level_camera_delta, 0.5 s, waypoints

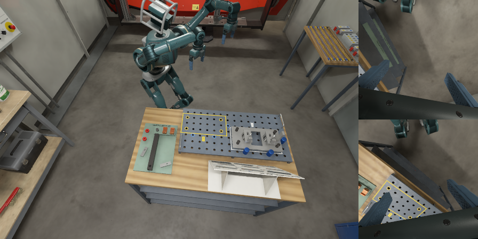R 101 749 990, 0 100 0, 67 0 74, 110. L 344 713 1229, 0 100 0, 67 0 74, 110. Base. Camera 1915, -2 82 57, 100 3 0

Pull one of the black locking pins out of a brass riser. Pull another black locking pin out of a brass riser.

R500500500 L500500500 B533537463
